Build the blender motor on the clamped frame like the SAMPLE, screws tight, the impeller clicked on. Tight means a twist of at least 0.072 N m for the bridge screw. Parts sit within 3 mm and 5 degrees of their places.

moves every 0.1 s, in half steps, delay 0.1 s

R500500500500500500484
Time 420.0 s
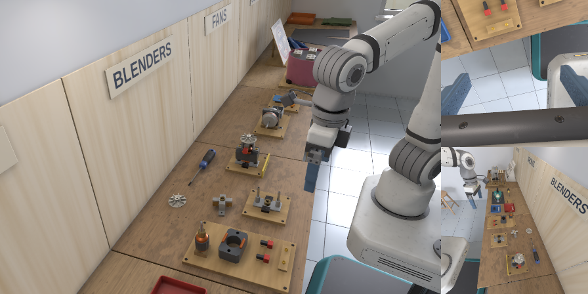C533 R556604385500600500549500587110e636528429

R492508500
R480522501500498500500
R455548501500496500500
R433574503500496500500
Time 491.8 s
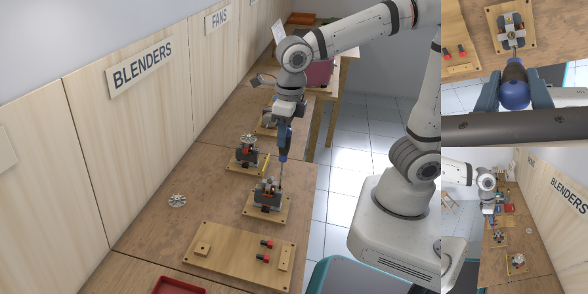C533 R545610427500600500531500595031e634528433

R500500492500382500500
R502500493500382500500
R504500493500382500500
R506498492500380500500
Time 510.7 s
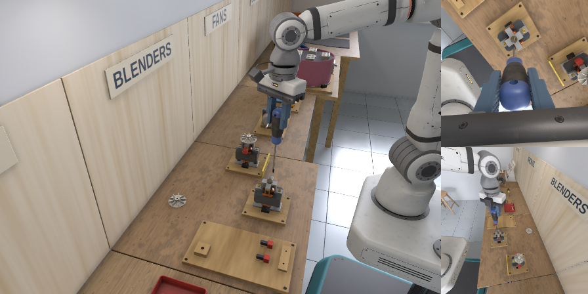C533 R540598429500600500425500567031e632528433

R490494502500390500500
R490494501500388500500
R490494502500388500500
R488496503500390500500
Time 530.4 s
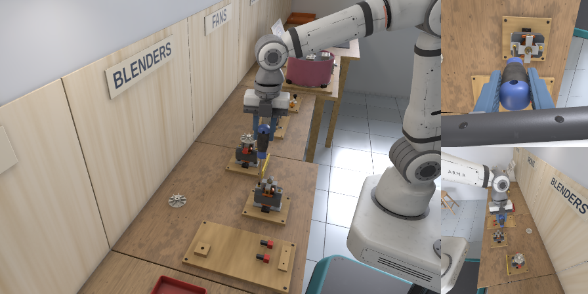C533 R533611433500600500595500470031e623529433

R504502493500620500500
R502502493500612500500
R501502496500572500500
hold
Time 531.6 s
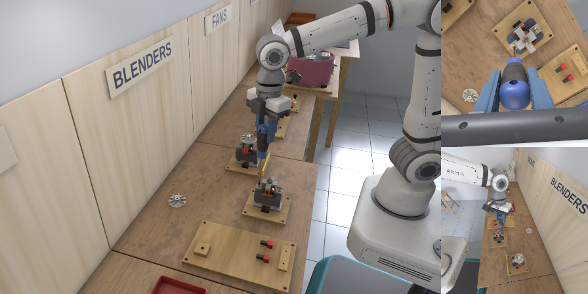C533 R534610432500600500571500429031e623529433

R493500504500380500500
R493500504498380500500
R492500502498382500500
R491498498500382500500
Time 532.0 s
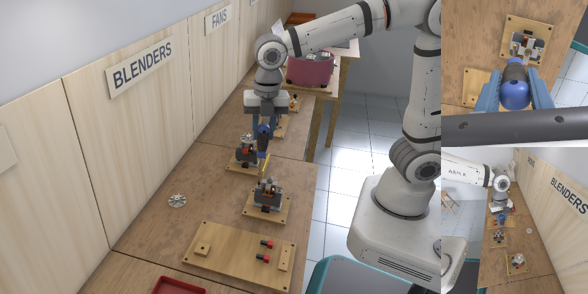C533 R532610433500600500600500510031e622530433

R491498496502382500500
R493500496500382498500
R497500495500380498500
R496500493500380500500
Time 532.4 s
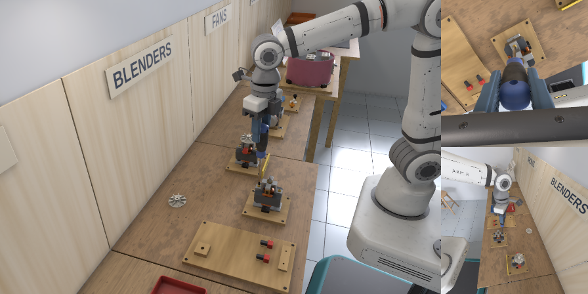C533 R530610432500600500557500582031e621530433

R498498492500382500500
R498498492500382500500
R500500492498382500500
R502500491498380500500
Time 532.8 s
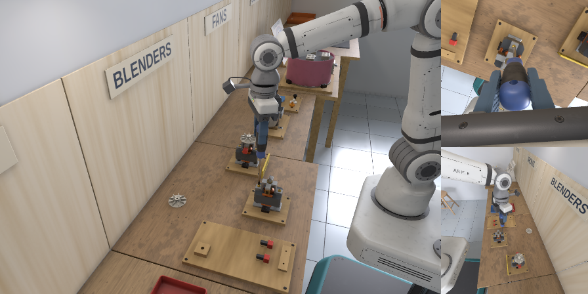C533 R530610431500600500472500596031e620530433

R504498493500380500500
R507498494500382500500
R509500496500382500500
R510500498500382500500
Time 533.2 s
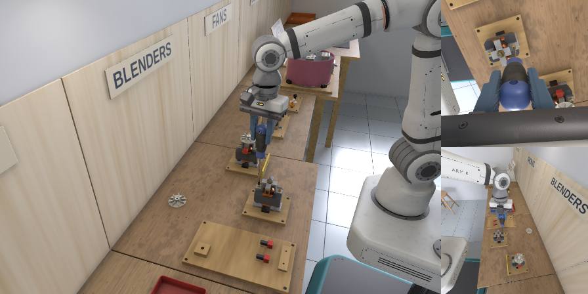C533 R531610429500600500408500540031e621530433

R508502498500382500500
R506504500500396500500
R500504500500478500500
R496502499500568500500
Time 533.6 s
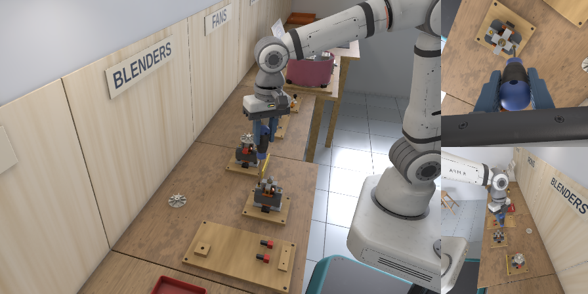C533 R532611429500600500406500466031e622530432

R492502500500612500500
R492502502500620500500
R493502506500620500500
R493502506500622500500
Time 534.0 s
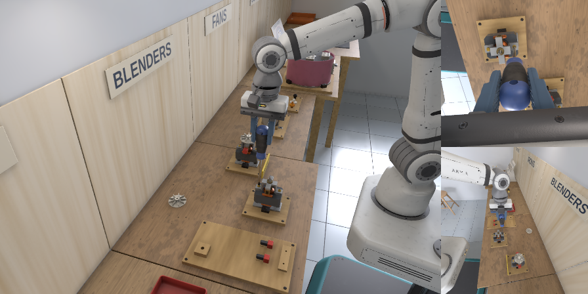C533 R531611429500600500410500543031e621530432

R496502507500622500500
R498502507500622500500
R500502508500620500500
R500502508500620500500
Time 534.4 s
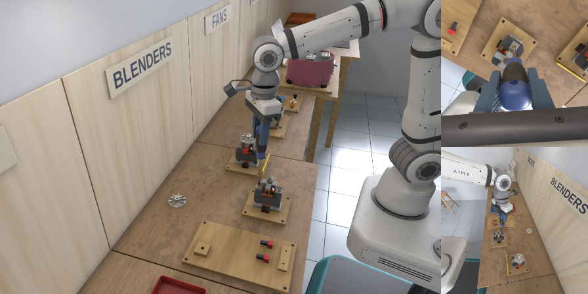C533 R530611431500600500477500597031e620530433

R502502508500620500500
R504502507500620500500
R506502507500620500500
R507502504500620500500
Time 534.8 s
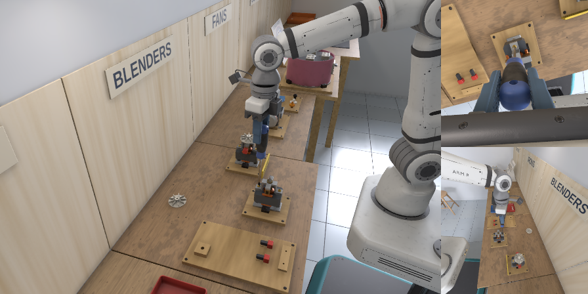C533 R531611433500600500561500579031e620530433

R507502502500620500500
R509502502500620500500
R508502500500620500500
R508502498500620500500
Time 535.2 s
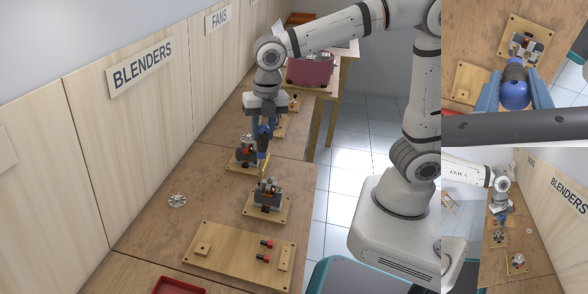C533 R532611433500600500600500503031e622530433

R507502496500620500500
R507502494500620500500
R504502493500620500500
R504502493500612500500
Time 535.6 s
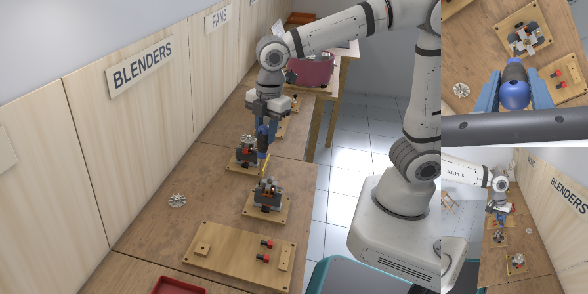C533 R534611432500600500565500424031e623529433

R501502496500572500500
hold
R500502500500504500500
hold
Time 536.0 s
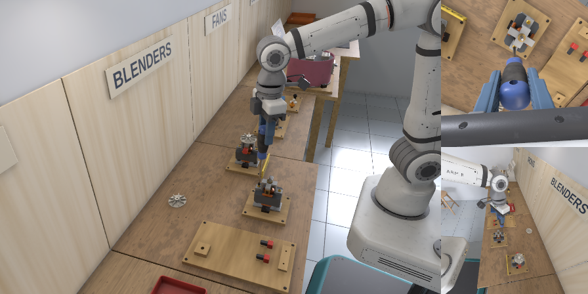C533 R534611431500600500527500404031e624529433

hold
R500498500500494500500
R498496500500482500500
R499494502500442500500
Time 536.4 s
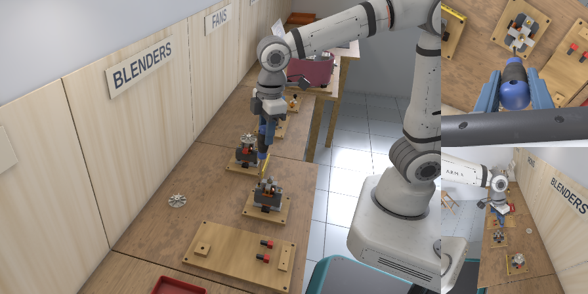C533 R534611431500600500530500405031e624529433

R498496507500402500500
R496498507500384500500
R493500506500382500500
R493500504500382500500
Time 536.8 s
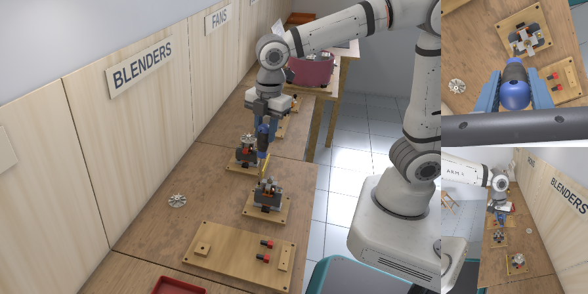C533 R533610433500600500585500447031e623529433

R493500504500382500500
R492498502500382500500
R491498498500382498500
R493500496500382498500
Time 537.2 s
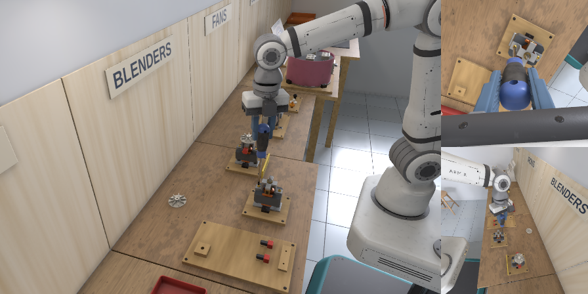C533 R532610433500600500595500531031e622530433

R493500496500380500500
R495498495498380500500
R496498493500382500500
R498500492500382500500
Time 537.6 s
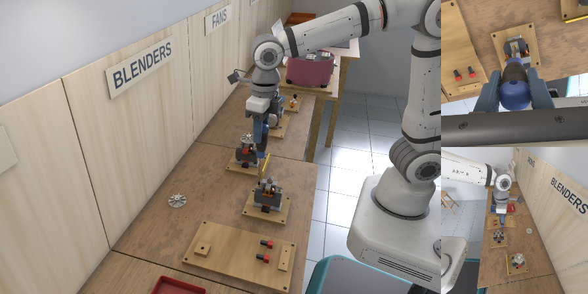C533 R530610432500600500537500593031e620530433

R500500492500382500500
R502500491500380498500
R502500491500380500500
R504498493500382500500
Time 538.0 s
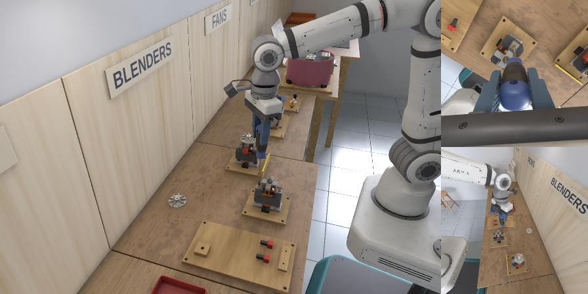C533 R530610430500600500452500588031e620530433

R507498494500382500500
R507500496500382500500
R508500498500382500500
R508502500500380498500
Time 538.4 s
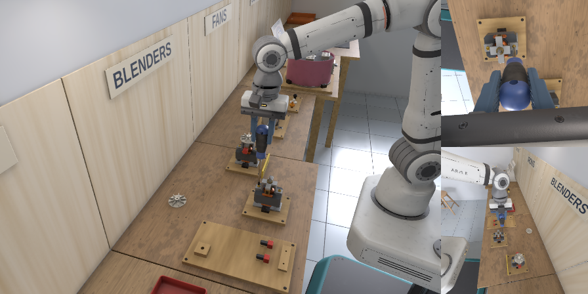C533 R531610429500600500402500519031e621530432

R508504500500396498500
R502504500500480500500
R496502499500568500500
R492502502500610500500
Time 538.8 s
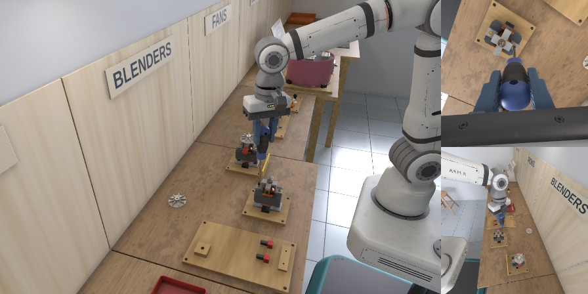C533 R532611429500600500402500480031e622530432

R490502502500620500500
R493502504500622500500
R493502506500620500500
R496502507500620500500
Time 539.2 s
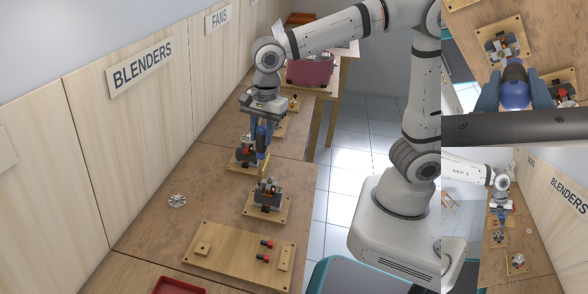C533 R531611430500600500422500562031e620530433

R498502507500622500500
R500502508502622500500
R500502508502620500500
R502502508500620500500
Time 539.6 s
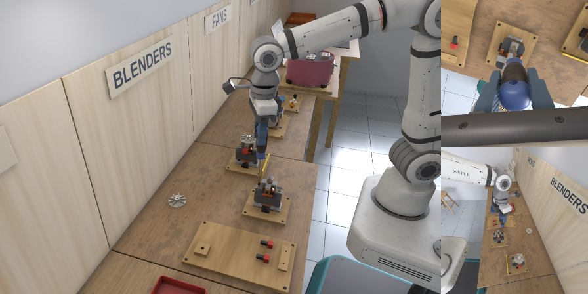C533 R530611431500600500499500600031e620530433

R504502507500620500500
R506502507500620500500
R507502504500620500500
R507502502500620500500
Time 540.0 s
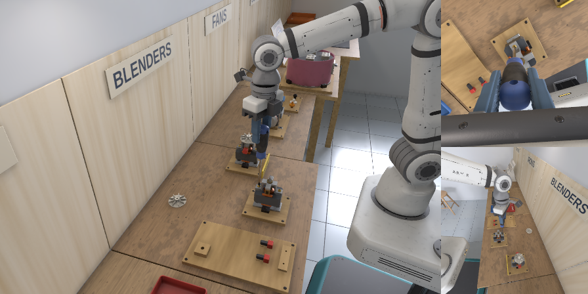C533 R531611433500600500577500564031e620530433

R509502502500620500500
R508502500500620500500
R508502498500620500500
R507502496502620500500
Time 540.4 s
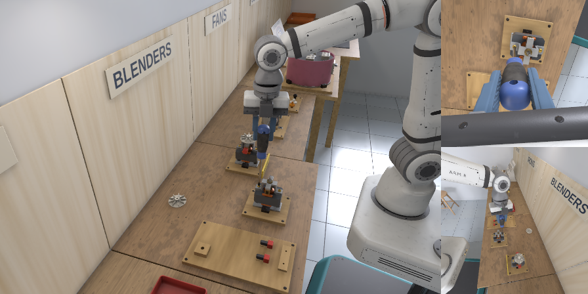C533 R533611433500600500598500480031e622530433

R507502494500620500500
R504502493500620502500
R504502493500612500500
R501502496500570500500
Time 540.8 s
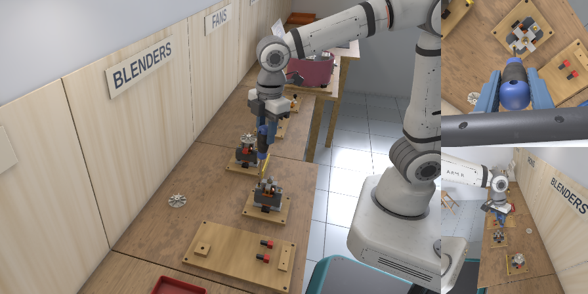C533 R534611432500600500547500412031e623529433

R500502498500526500500
R500502500
hold
hold
R500498500500494500500
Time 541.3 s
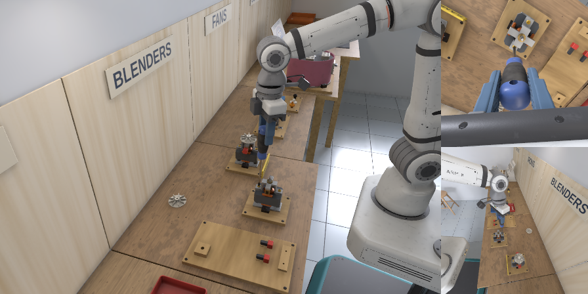C533 R534611431500600500527500404031e624529433

R500496500500482500500
R499494504500442500500
R498496507500404500500
R496498507500386500500
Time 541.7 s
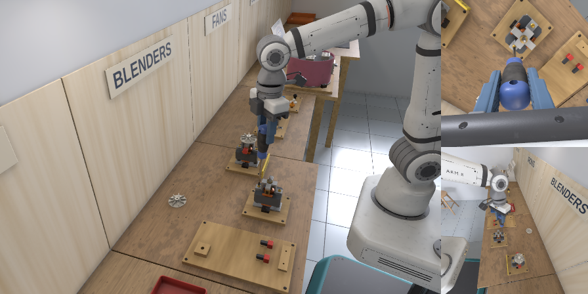C533 R534610432500600500554500416031e624529433

R493500506500382500500
R493500504500380500500
R492500502500380500500
R492498500500382498500
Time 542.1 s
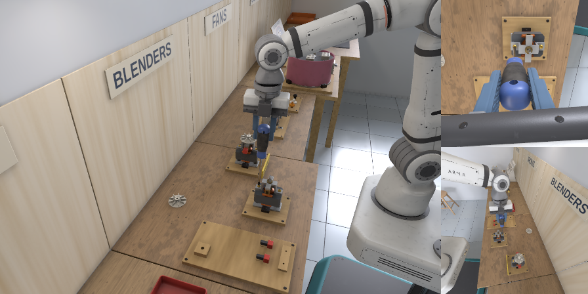C533 R532611433500600500599500488031e623530433

R492498500500382498500
R491500498498382500500
R495500495498382500500
R496498493500380500500
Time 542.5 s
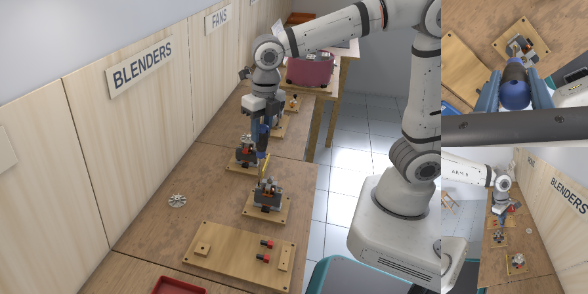C533 R531610433500600500573500568031e621530433

R496500493500380500500
R496500493500382500500
R498498492500382500500
R502498491500380500500
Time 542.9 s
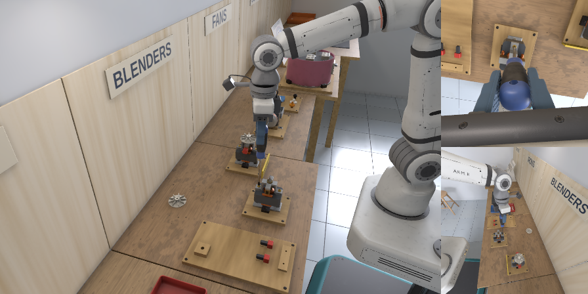C533 R530611431500600500494500600031e620530433

R504500493500380500500
R504500493500382500500
R505498495500382500500
R507498496500382500500
